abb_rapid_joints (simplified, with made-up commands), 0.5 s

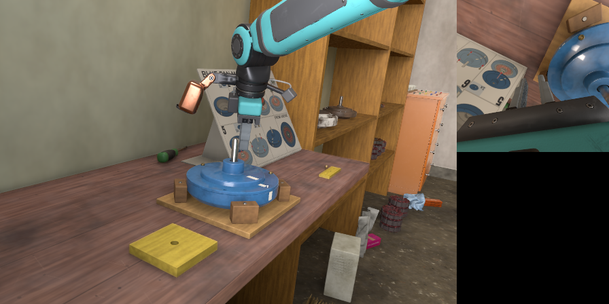R joints 31 -1 107 -7 58 -63, 591 -348 109, 17 -22 -96, -54 79 -28, 22. Camera 182 353 297, 52 -81 -26, -83 -55 7
MoveAbsJ [31.3,-1.1,107.4,-6.5,58.4,-63.3], v10, fine, tool0;
g_MoveTo 22.4;

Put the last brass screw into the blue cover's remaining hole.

MoveAbsJ [44.0,0.3,108.4,-6.7,48.8,-58.5], v300, fine, tool0;
